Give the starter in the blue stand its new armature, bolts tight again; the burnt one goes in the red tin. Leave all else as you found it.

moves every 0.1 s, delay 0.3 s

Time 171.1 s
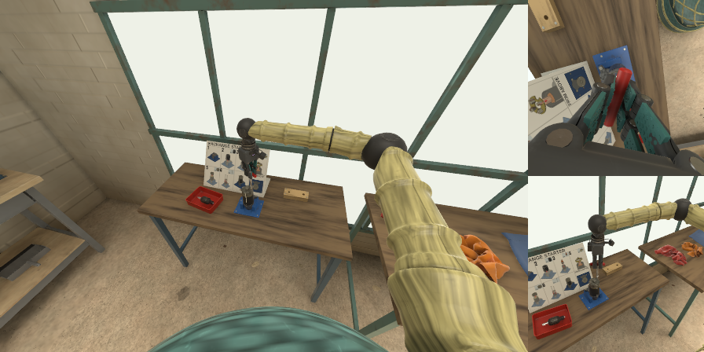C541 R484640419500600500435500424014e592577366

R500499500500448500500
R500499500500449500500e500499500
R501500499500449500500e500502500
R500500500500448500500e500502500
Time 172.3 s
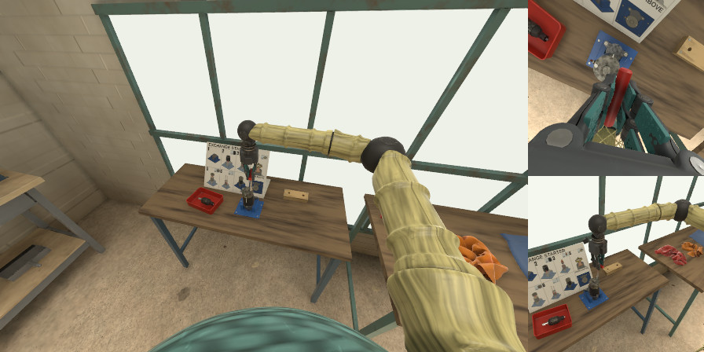C541 R484642419500600500600500506014e593579367

R499504499
R500506500
R500505500
hold
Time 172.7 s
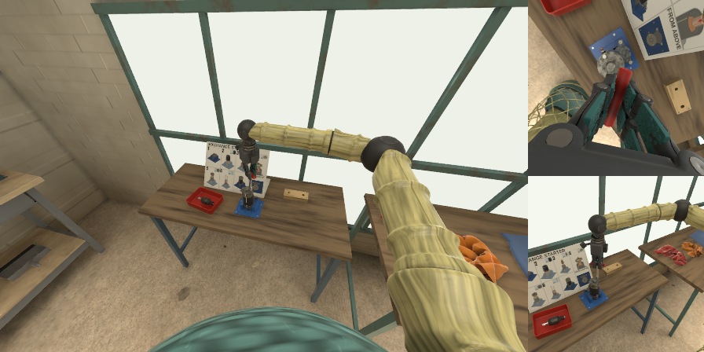C541 R484642419500600500585500552014e593579367

hold
R500501500500521500500
R500501500500542500500
R500501499500549500500e501507500
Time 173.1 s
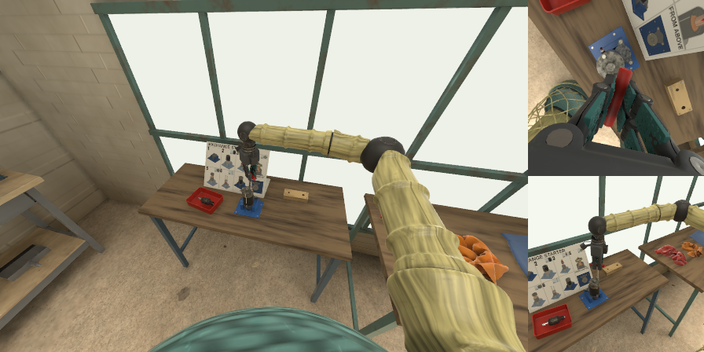C541 R484643419500600500585500552014e592580366

R499501499501550500500e501512500
R499501499500550500500
R499501500500550500500e500501500
R499501500500550500500
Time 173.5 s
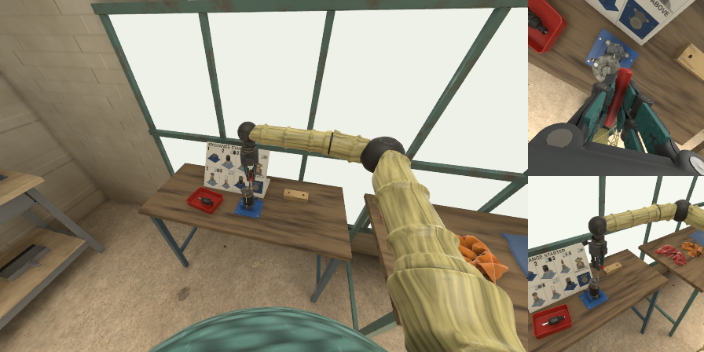C541 R485644419500600500600500496014e593580367

R499501500500550501500e501502500
R499501500500550501500
R499501500500550501500e501502500
R499501499501550500500
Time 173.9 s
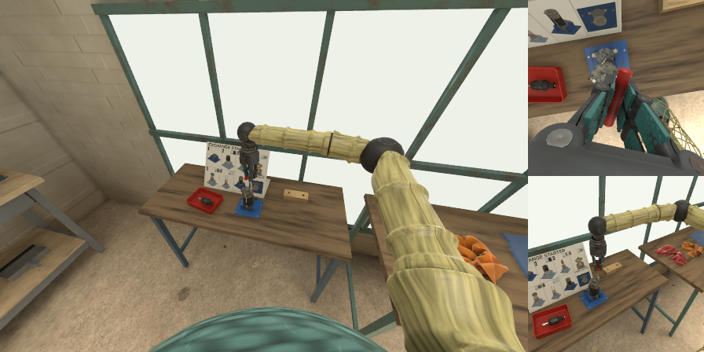C541 R484644419501600500570499429014e592580367

R499501499501550500500e500500500
R499501500500550501500e501504500
R499501500500550501500
R498501500500550501500e500499500
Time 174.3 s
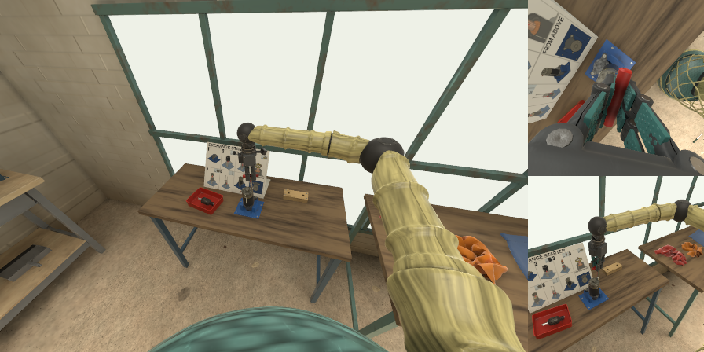C541 R484644418501600500502500400014e592580367

R498501500501549500500e500504500
R498501500501550500500
R499501501500550501500e500498500
R499501501501550501500e501503500
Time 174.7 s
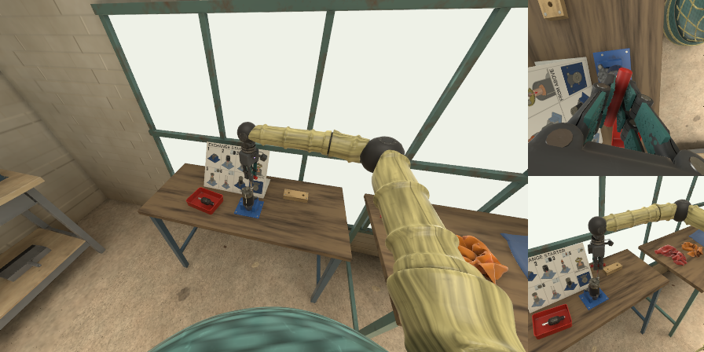C541 R484643419501600500433500426014e592579367

R499501501501550500500
R499501501501550501500e501500500
R499501501501550500500
R499501501501549500500e500501500
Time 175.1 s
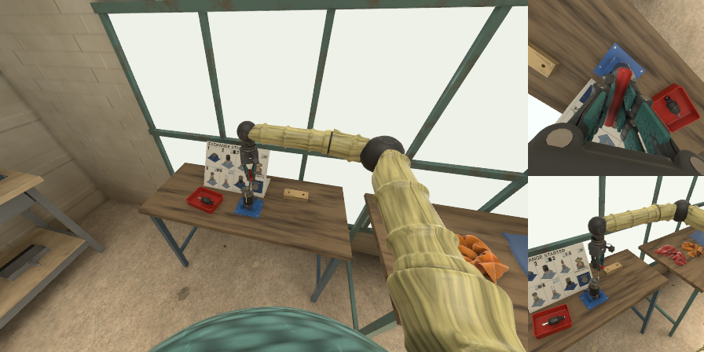C541 R484644419500600500400500491014e592580367

R499501501501550501500
R500501501501550501500e501501500
R500501501501550500500e500501500
R500501501501550500500e500500500
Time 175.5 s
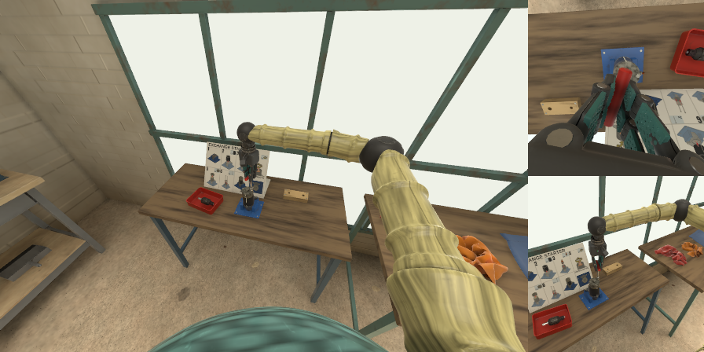C541 R484644419501600500421501562014e592579367

R500501500501551500500e501501500
R500499500501540500500
R500495500500517500500
R499492500500494500500
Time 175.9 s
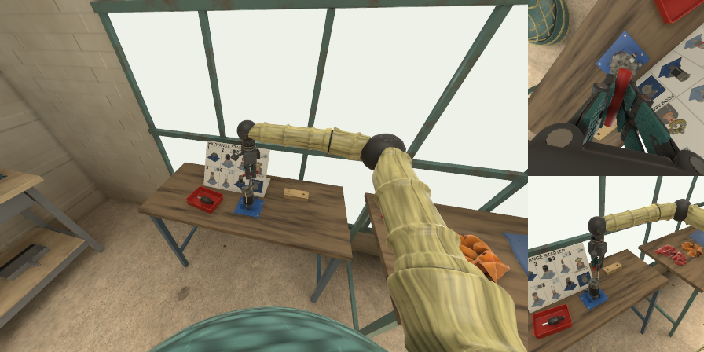C541 R484642419500600500485500599014e592577367

R499491500500476500500e499497500
R499495500501463500500e500502500
R500499500500455500500e500503500
R500498500500451500500e500499500
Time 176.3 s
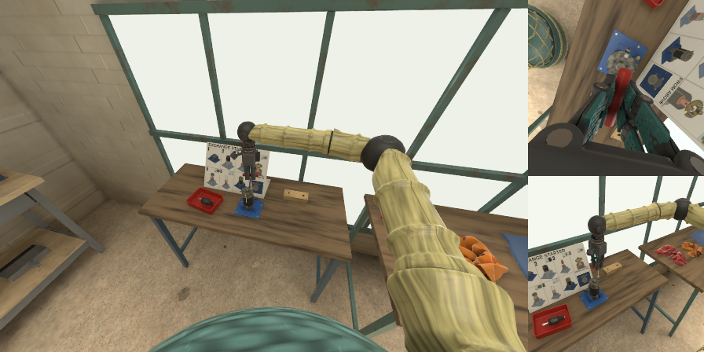C541 R484642419500600500500500600014e592578366

R499502499500449500500e500502500
R499499500500448500500e498501501
R499499499500449499500e500502500
R500500499500449500500
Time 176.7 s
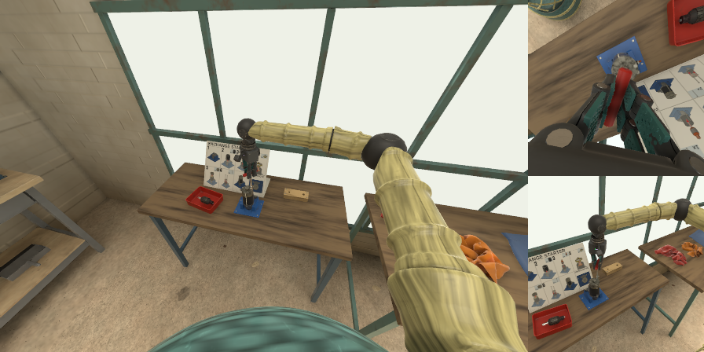C541 R484640419500600500436500577014e592577366

R500501499500448500500e500501500
R500499499500449500500e500503501
R500500499500448499500e500502500
R500499500500448500500e500499500
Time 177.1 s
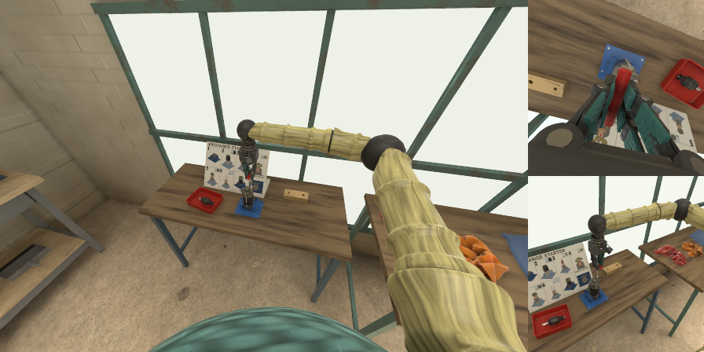C541 R484641419500600500401500510014e592578366

R499501499500449500500e500502500
R500498500500449500500e500500500
R500500499500448499500e500503500
R500500499500448500500
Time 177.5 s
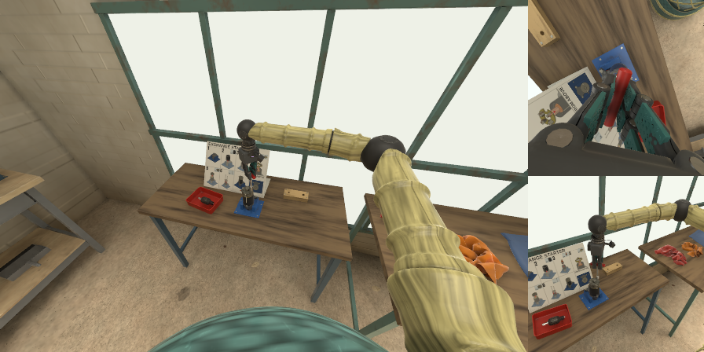C541 R484641419500600500422500437014e592578366

R500499500500449500500e500499500
R501499500500449500500e501502500
R500500499500448500500e500503500
R500499500500448500500e500499500
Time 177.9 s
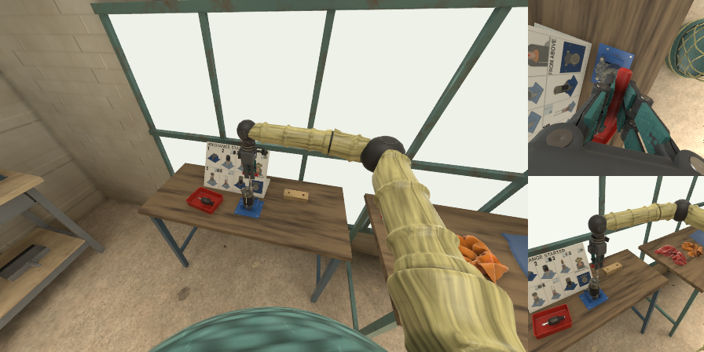C541 R484641419500600500489500401014e592579366

R500501499500448499500e500503500
R500497501500448500500
R500502500500448500500e500500500
R500500500500449500500e500502500
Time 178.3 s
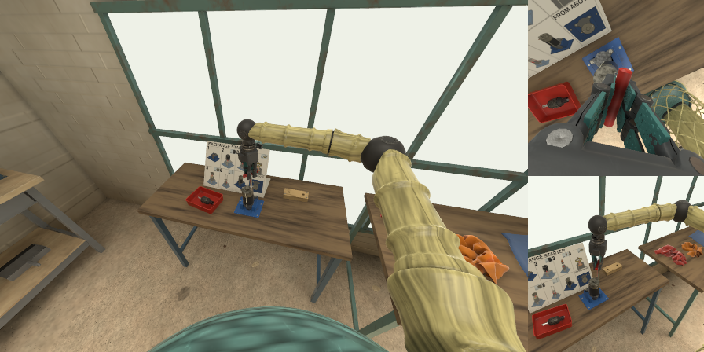C541 R484641418500600500561500421014e592580366

R500499500500449500500e501504500
R500498500500448500500
R499500500500448500500e500501500
R499502499500458500500
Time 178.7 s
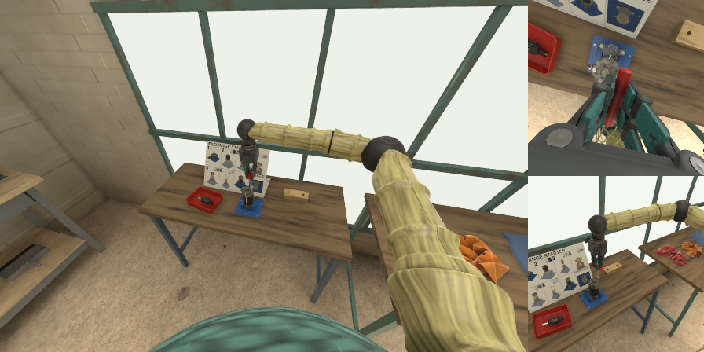C541 R484641419500600500599500487014e592579366

R500503500500479500500
R500503500500494500500
R500505500
R499505500
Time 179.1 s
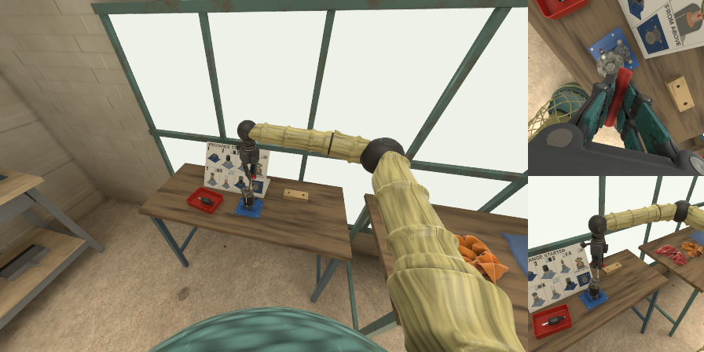C541 R484642419500600501586500551014e593581366

hold
hold
R500501500500521500500e501504500
R500501500500542500500
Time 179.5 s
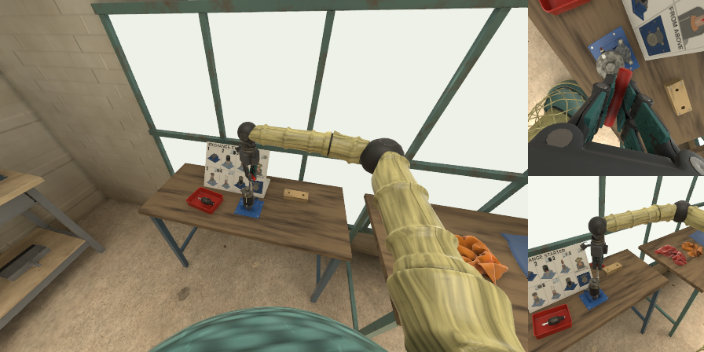C541 R484644419500600500585500552014e592581367

R500501499500549501500e502502500
R500501499501551500500e501503500
R499501500500551500500
R499501500500551501500e501501500
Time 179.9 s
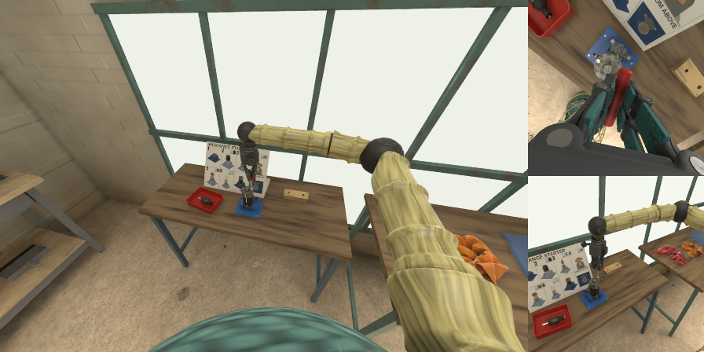C541 R484644419500600500599500516014e592581367

R499501499500545501500
R499501500500532501500e501503500
R499501500500523500500
R499501500500519500500
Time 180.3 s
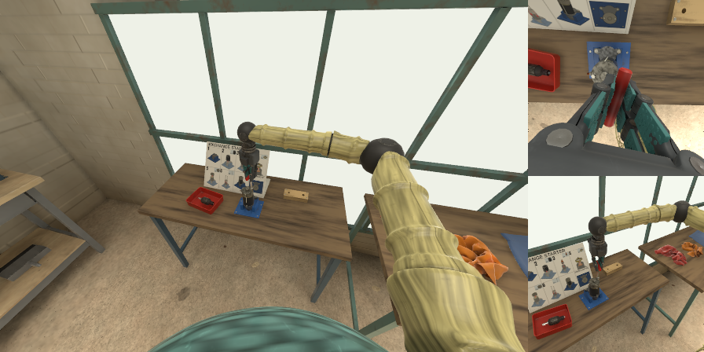C541 R484644419501600500584500446014e592581367

R499500500500496500500e500500500
Re500502500
hold
hold
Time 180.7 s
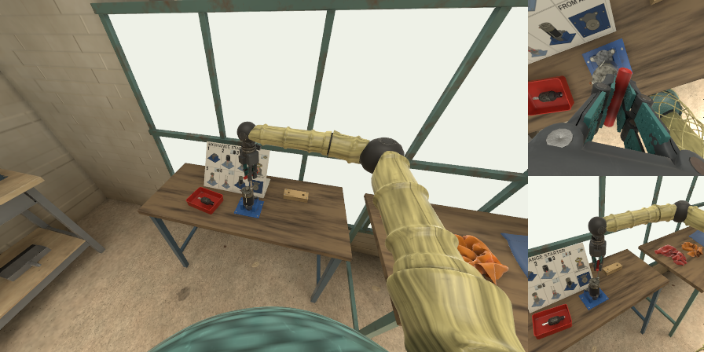C541 R484644419501600500565500424014e592580367

hold
R500499500500496501500
R500499500500492502500
R500495500500492501500
R499491499500492501500
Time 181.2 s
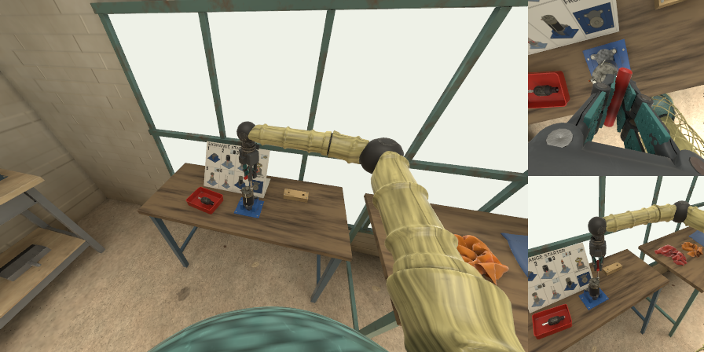C541 R484643419501600500571499430014e592581367

R496489500500491500500e499497500
R492489500500489500500e493497502
R483493501500487500500e485497504
R476497501501487500500e478498506
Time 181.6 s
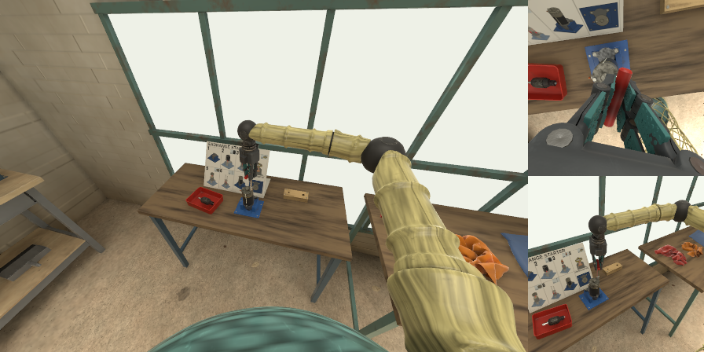C541 R484642418499600500579500439014e593580366

R476500501501488500500e478502506
R482500501500487500500e483501504
R491501500500484500500e491501502
R498500500501480500500e499501500
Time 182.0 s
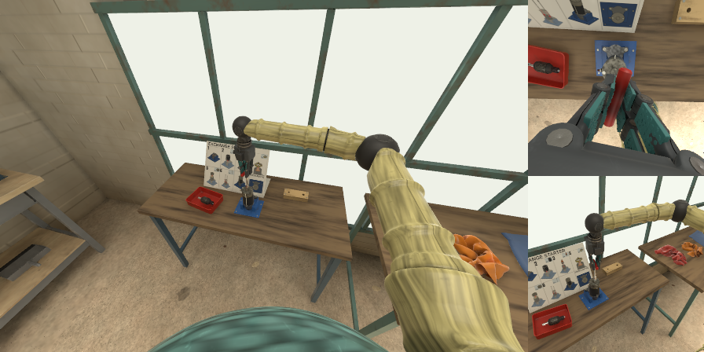C541 R478638419499600500589501454014e587578368

R500498500501481500500
R499500499500485500500
R499499500500492500500
R500500500
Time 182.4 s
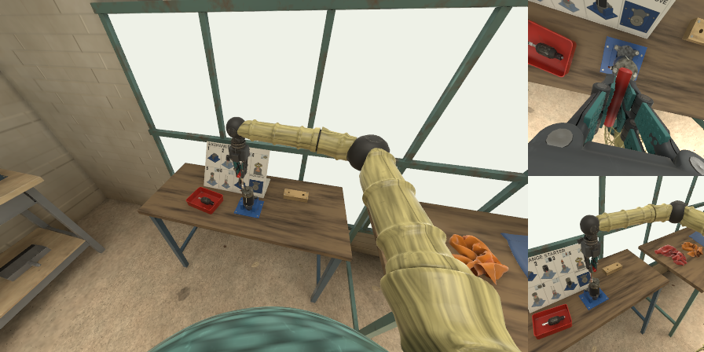C541 R473639419500600500597501477014e583579369

hold
hold
hold
hold
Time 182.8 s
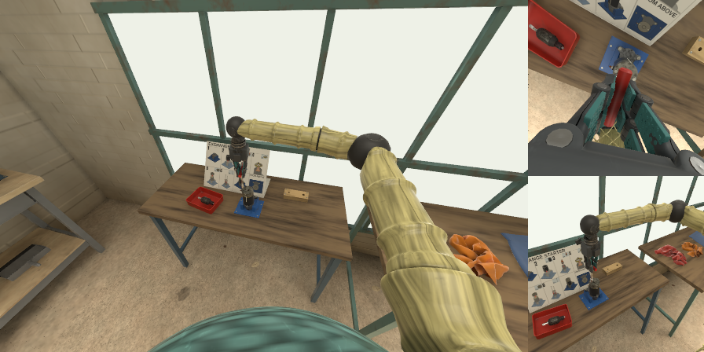C541 R473638419500600501600500491014e583578369

R499502502
R499503505
R499503505
R499502503
R499502501
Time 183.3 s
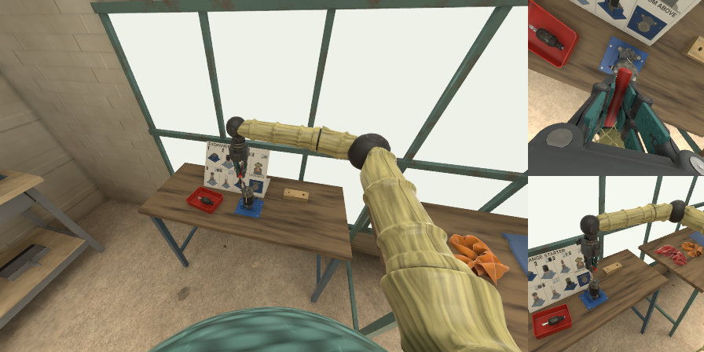C541 R473639420500600501600500491014e582578369

R500502500
R500503500e501506501
R500503500
R500504500
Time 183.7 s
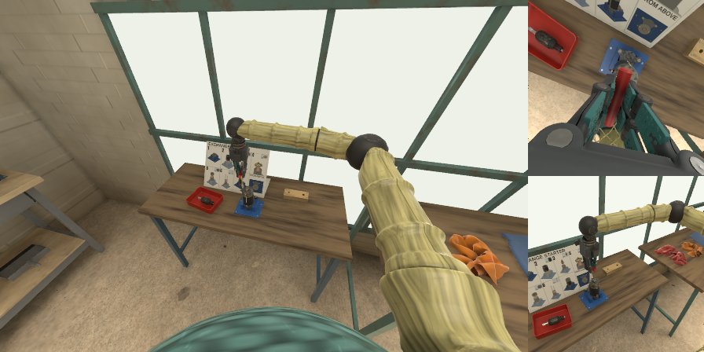C541 R473640421500600500600500491014e581579369

R500505500
hold
hold
hold
